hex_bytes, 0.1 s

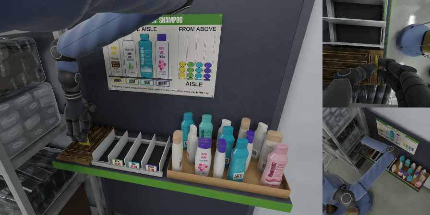R -345 476 689, -1 100 -1, -24 -1 -97, 0, tips 0 -10 176, 15 10 177, -15 9 178. Base. Camera 605, -1 45 90, 100 2 0

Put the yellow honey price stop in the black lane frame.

92484B80F7F47FE7F5FFF800800800800800800800800800800800800
